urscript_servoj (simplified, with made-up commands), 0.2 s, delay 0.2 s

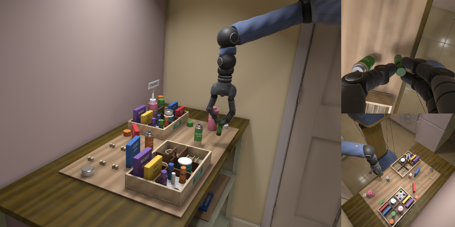R joints 101 66 -118 119 -73 -5 -50, 598 -446 145, 0 -1 -100, -98 -18 1, 6, tips 0 -14 176, 15 14 177, -15 16 178. Torso joints 856. Base. Camera 331 689 568, 39 -86 -34, -90 -43 5
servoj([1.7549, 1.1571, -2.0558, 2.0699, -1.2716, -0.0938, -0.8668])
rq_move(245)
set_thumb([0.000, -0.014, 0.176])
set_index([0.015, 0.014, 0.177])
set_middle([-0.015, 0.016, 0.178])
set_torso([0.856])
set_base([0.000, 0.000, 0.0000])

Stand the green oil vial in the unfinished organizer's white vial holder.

servoj([1.7715, 0.9886, -2.0465, 2.1338, -1.2721, -0.0610, -0.7487])
rq_move(255)
set_thumb([0.000, -0.005, 0.172])
set_index([0.015, 0.009, 0.175])
set_middle([-0.015, 0.007, 0.174])
set_torso([0.852])
set_base([0.000, 0.000, -0.0004])
